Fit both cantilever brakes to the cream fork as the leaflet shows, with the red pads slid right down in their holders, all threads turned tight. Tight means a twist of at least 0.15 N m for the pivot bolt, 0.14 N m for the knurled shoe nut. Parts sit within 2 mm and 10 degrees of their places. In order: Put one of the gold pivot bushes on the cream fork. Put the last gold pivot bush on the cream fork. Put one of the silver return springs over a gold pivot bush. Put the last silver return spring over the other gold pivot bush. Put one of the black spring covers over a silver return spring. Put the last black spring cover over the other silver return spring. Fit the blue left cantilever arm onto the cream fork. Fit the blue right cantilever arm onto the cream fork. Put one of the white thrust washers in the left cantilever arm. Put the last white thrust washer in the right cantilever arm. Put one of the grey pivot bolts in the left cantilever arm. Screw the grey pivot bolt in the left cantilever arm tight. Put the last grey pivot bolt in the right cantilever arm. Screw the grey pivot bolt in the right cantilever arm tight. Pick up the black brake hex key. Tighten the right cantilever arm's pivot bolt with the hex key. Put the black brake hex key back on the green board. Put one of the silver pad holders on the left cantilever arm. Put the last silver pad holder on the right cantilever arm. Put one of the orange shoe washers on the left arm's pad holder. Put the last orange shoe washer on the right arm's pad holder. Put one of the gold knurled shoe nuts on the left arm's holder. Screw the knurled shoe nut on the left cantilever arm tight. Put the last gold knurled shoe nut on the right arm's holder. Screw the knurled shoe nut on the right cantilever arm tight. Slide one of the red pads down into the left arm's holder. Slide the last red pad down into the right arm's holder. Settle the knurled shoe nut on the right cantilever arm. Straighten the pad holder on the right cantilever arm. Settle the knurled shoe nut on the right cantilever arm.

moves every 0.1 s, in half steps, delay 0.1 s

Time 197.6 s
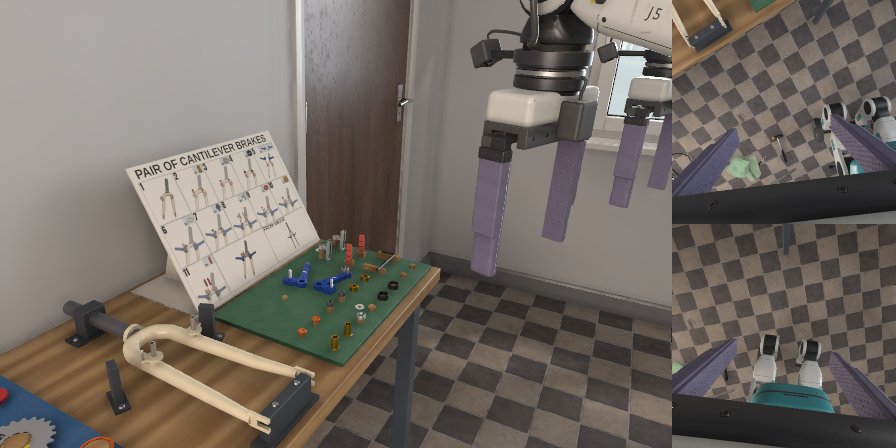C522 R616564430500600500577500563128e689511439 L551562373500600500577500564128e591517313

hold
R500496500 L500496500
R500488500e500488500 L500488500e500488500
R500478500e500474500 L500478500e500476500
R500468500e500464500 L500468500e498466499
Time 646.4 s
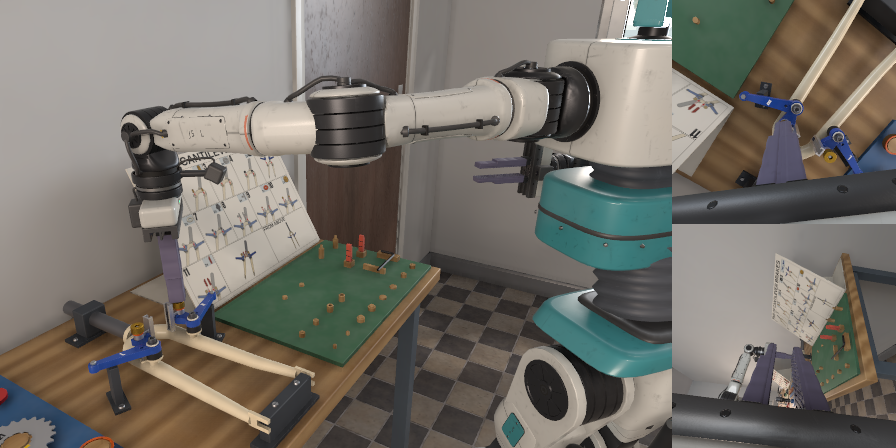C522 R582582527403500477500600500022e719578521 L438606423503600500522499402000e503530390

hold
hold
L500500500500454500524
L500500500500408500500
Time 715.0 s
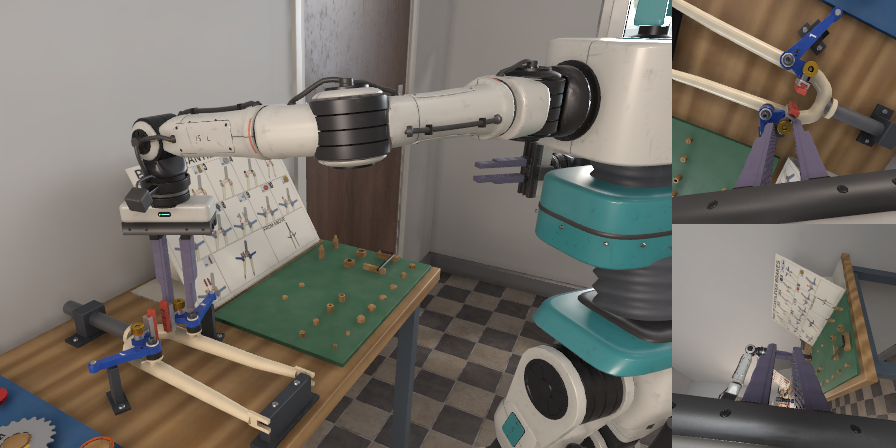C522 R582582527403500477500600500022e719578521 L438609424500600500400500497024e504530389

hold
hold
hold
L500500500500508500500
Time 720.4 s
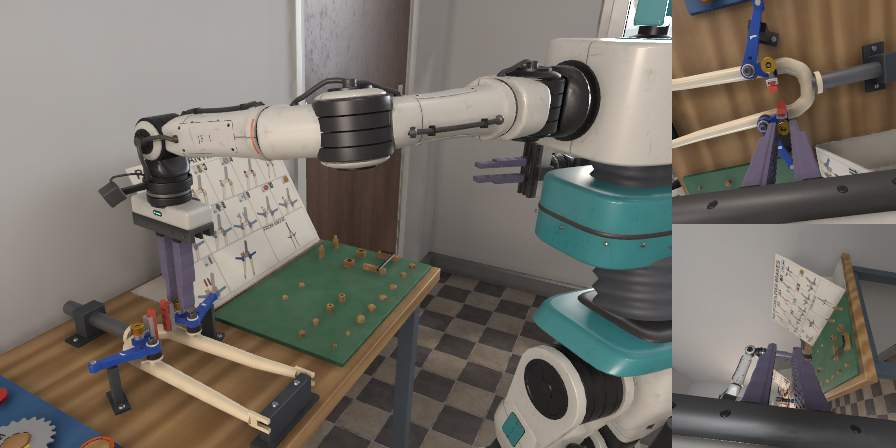C522 R582582527403500477500600500022e719578521 L439609424500600501420499559017e504530388

hold
hold
L501500498500496500500
L501500498500492500500
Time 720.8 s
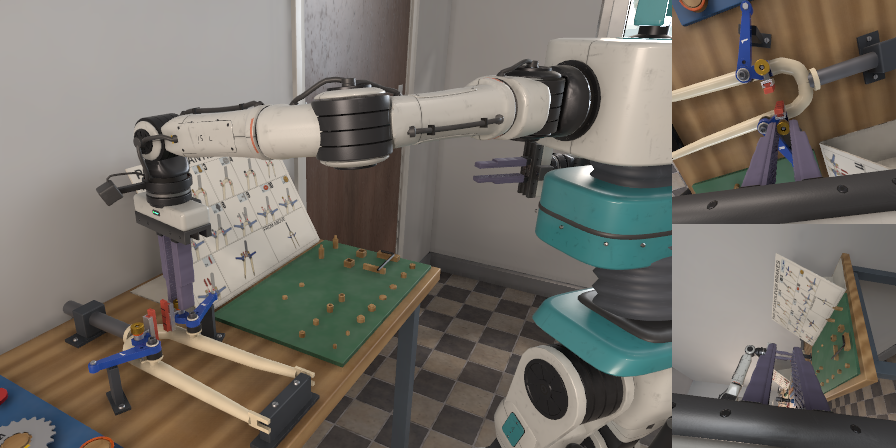C522 R582582527403500477500600500022e719578521 L439609424500600500423500564016e504530388

L500502497500492500500e499508502
L498502499500492500500
L498500499500490500500
L498500499500490500500
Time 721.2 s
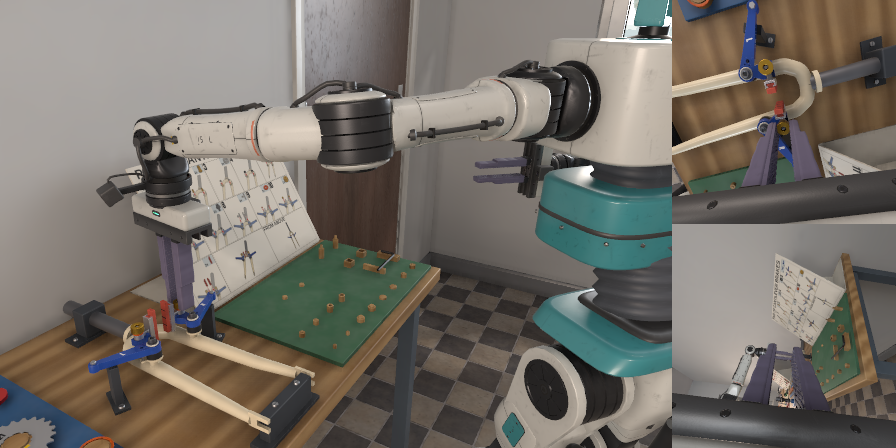C522 R582582527403500477500600500022e719578521 L439609423500600500420500560016e504531388

hold
hold
L500500500500500500510
L500500500500500500508
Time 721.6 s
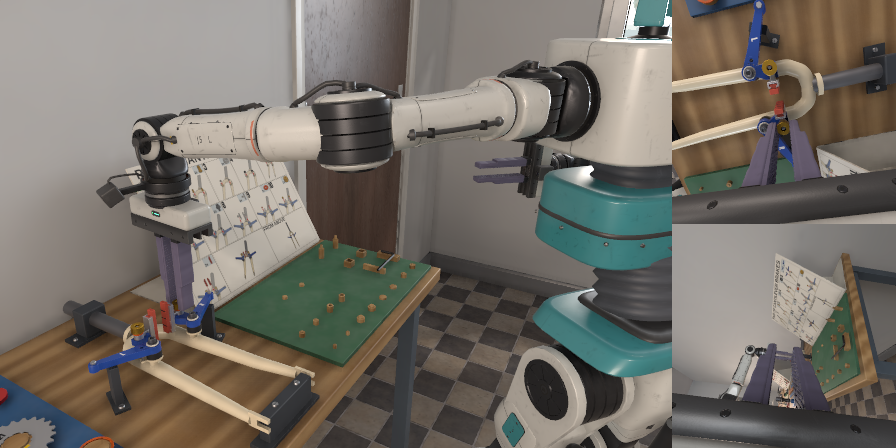C522 R582582527403500477500600500022e719578521 L439609423500600500417500556016e504531388

hold
hold
L500498500
L500486500
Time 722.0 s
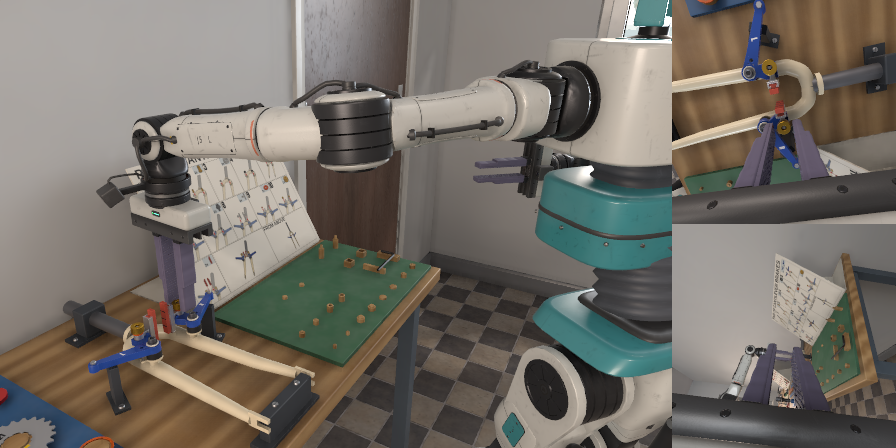C522 R582582527403500477500600500022e719578521 L439609423500600500417500556024e504531388

L500472500
L501460498
L502450494
L507438483
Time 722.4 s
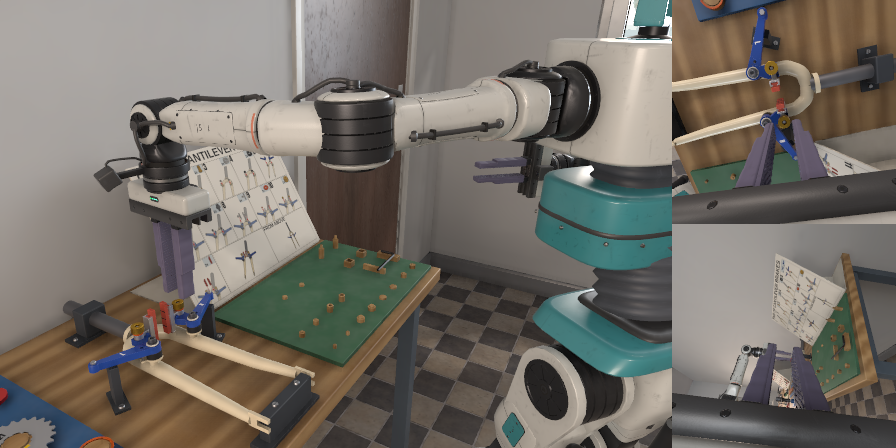C522 R582582527403500477500600500022e719578521 L439602423500600500417500556024e505531387

L513432472
L513446470
L512466474
L508484486
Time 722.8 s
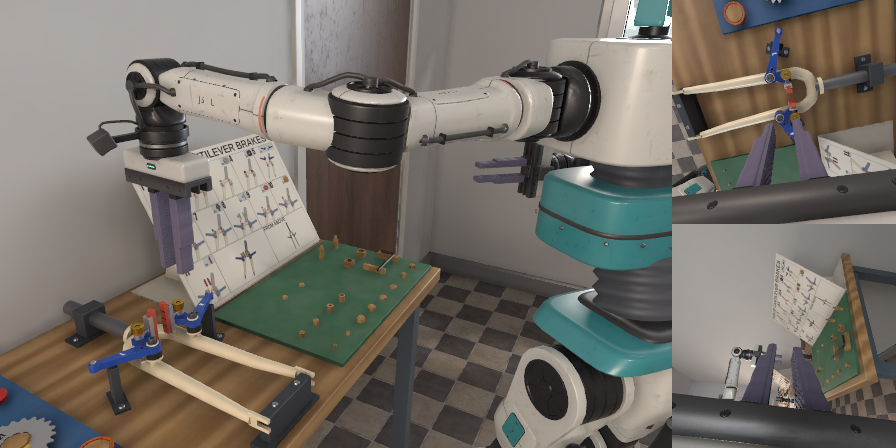C522 R582582527403500477500600500022e719578521 L441589417500600500417500556024e508529383

hold
L500500500
hold
hold
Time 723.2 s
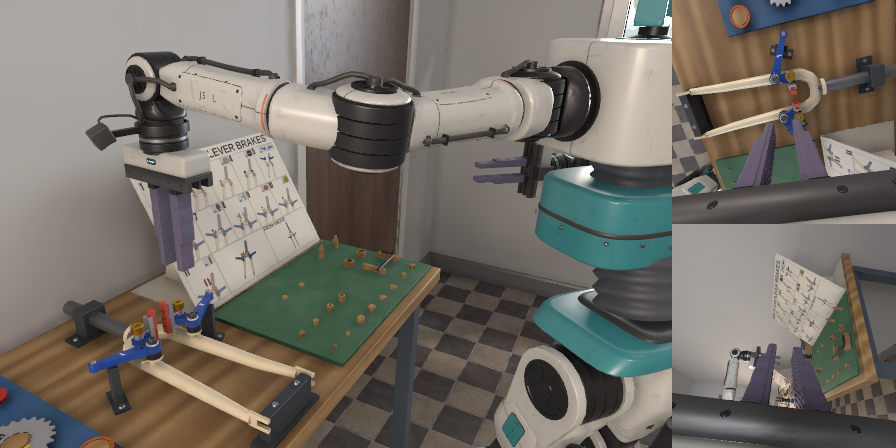C522 R582582527403500477500600500022e719578521 L442588416500600500417500556024e509529382

hold
hold
hold
hold
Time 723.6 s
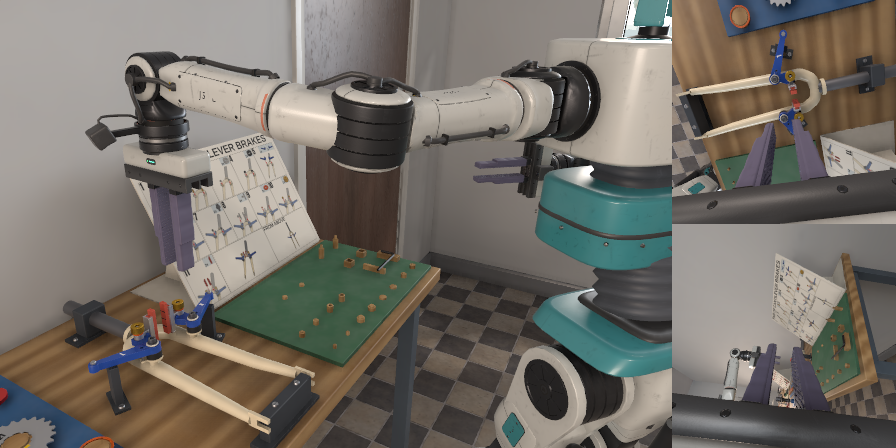C522 R582582527403500477500600500022e719578521 L442588416500600500417500556024e509529382

hold
hold
hold
hold
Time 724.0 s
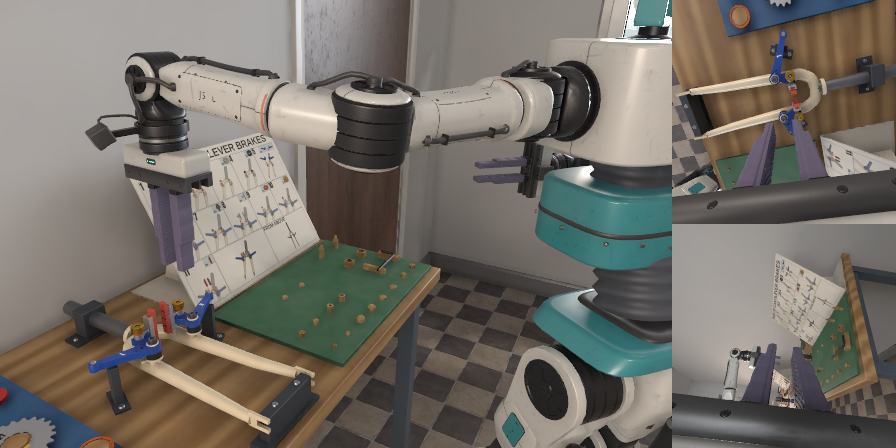C522 R582582527403500477500600500022e719578521 L442588416500600500417500556024e509529382

done
